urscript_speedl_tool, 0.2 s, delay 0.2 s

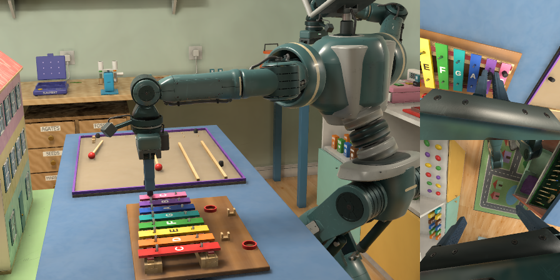R 376 277 2067, 0 100 0, -75 0 -66, 110. L -141 416 1168, 0 100 1, -18 -1 98, 13. Base. Camera 505, 0 26 96, 100 2 0

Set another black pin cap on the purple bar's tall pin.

speedl(in_tool([0.000, 0.000, 0.000, 0.00, 0.00, 0.00]), a=5) # right
rq_move(0) # right
speedl(in_tool([-0.002, -0.001, 0.035, 0.02, 0.01, 0.00]), a=5) # left
rq_move(255) # left
set_base([0.000, 0.000, 0.00])
